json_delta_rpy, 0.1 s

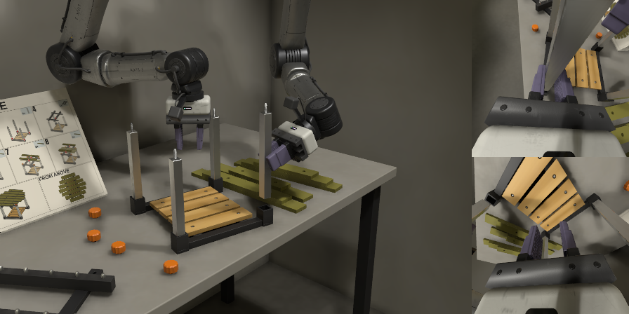R 103 -128 929, 0 0 -100, -49 -87 0, 33. L 215 14 895, 5 -90 -43, -100 -5 0, 19. Base. Camera 1157 -610 1317, -81 47 -35, 50 87 -1

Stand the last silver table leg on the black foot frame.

{"left": {"position": {"x": -0.1, "y": 0.0, "z": -1.3}, "grip": 0.11}}
